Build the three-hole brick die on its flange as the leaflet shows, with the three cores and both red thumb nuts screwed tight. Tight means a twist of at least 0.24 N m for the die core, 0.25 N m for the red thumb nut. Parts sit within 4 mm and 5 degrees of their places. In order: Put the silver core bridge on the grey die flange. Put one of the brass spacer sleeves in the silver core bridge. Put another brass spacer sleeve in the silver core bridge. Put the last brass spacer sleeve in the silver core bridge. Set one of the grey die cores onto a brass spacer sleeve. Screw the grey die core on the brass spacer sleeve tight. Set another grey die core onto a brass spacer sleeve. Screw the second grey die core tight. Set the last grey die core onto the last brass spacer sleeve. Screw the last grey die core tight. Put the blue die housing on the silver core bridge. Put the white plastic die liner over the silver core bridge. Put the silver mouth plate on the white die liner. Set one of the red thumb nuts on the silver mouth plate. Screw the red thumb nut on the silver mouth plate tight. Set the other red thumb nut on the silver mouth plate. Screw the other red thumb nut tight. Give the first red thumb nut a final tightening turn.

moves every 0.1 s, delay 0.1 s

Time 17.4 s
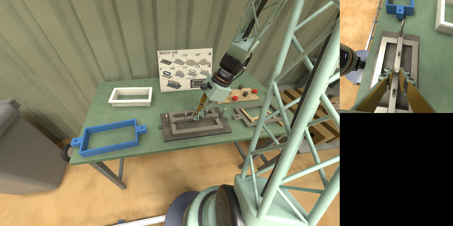C548 R541643373468595495484500599019e561457327 E489548

R501502500
R500503499
R500503500
R500502500
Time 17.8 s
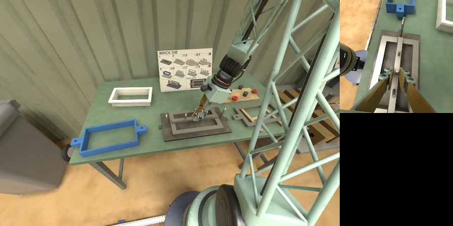C548 R541646373468594495484500599019e562458330 E489548

R501502500
R501502500
R500502500
R500502499
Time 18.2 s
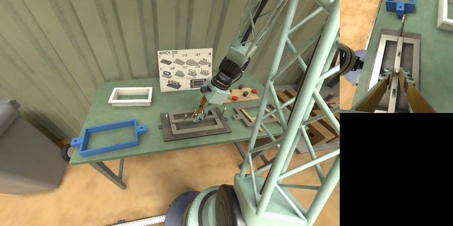C548 R541648373468594495484500599019e562459332 E489548

R500503500
R501503500
R501502500
R500500499
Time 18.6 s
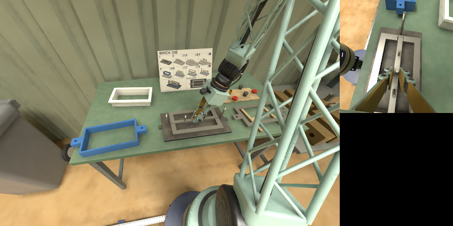C548 R541650373468594495484500599019e562460334 E489548

R500497500
hold
hold
hold
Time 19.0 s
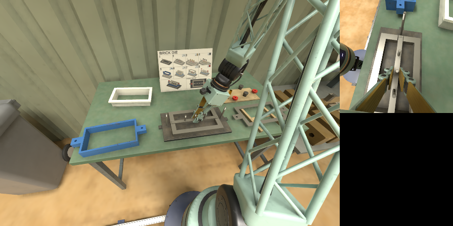C548 R541650373468594495484500599019e562460334 E489548

hold
hold
R500500499500500500516
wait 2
R500497499
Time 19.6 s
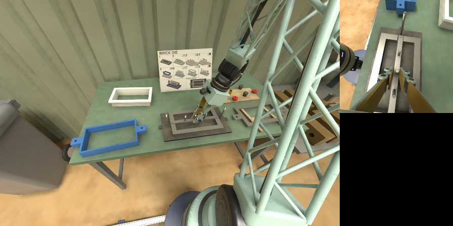C548 R541650373468594495484500599032e562460334 E489548

R500487500
R500475500500500500516
R501465501499503500500
R503460502499507499500
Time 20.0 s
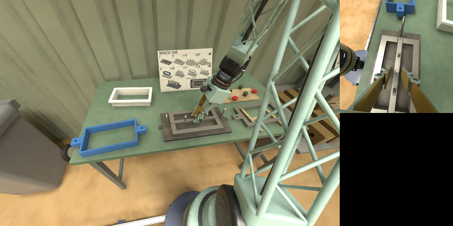C548 R541642373468595495485500599050e561455324 E489548

R512460506498512497500
R521463509498516496500
R533474516498519497500
R541484519498519497500
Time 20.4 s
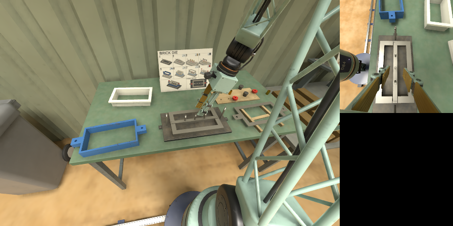C548 R548626376471596500504502600052e561448309 E489548

R548495523499518497500
R550500523499517496500
R552503523499516496500
R552504524500517496500
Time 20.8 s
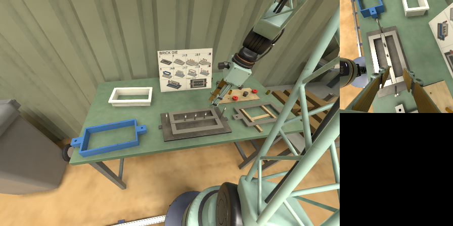C548 R568623385475597505530503595052e569450311 E489548

R553504523501517496500
R552504523501517496500
R552504524501517496500
R552504524501517496500
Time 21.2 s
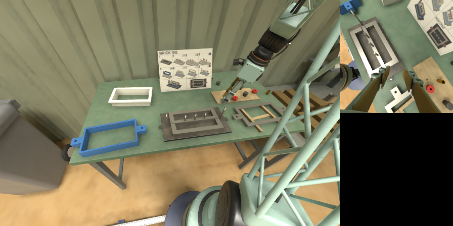C548 R590625395479597510553503585052e579454316 E489548

R552504524501517496500
R552504524502517496500
R552504524502517497500
R553504523503517497500
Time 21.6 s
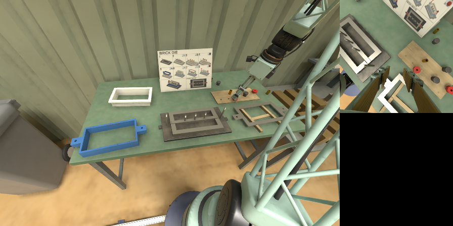C548 R611626405484598515571501570052e588458321 E489548

R553505524503517497500
R552504523503517497500
R552504524503517498500
R552503523503517498500
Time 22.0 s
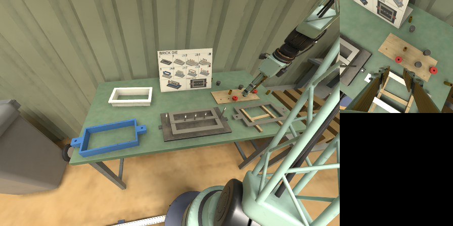C548 R633627415489597520586499551052e598464326 E489548

R553504524504517498500
R552505524504516499500
R553504524504516499500
R552504524505516499500
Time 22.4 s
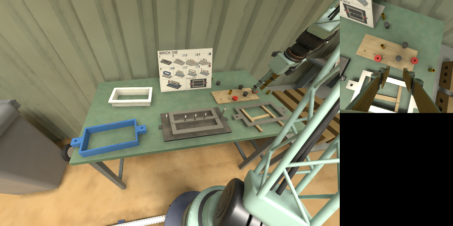C548 R655628424493597525596499529052e609471331 E489548

R552504524505517499500
R552504524505516499500
R549507524505515500500
R546510521505514500500
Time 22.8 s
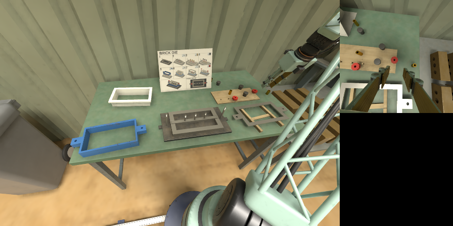C548 R677630435498595530600500507052e620480336 E489548

R538517518505512499500
R530523514504510499500
R519526509503506499500
R510525505503503498500
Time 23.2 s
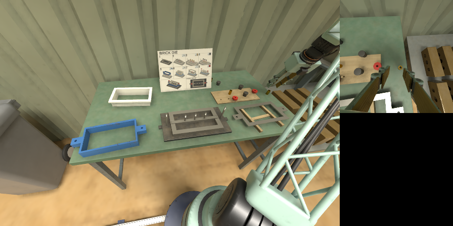C548 R692637441501594533600502491052e628489341 E489548

R503516502
hold
hold
hold
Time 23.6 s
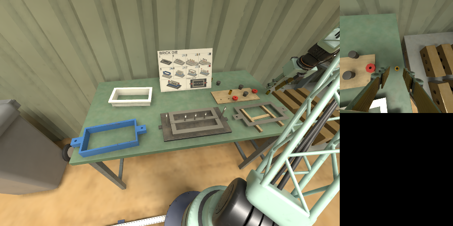C548 R693642442503593536599500490052e629490342 E489548

hold
hold
R502510504499501500500
R503521508
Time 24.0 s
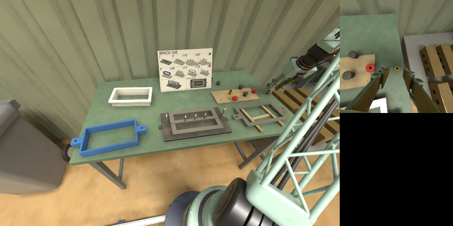C548 R693643442504593536599500489052e630491343 E489548

R503525510
R502518507
R501508503
R500504501
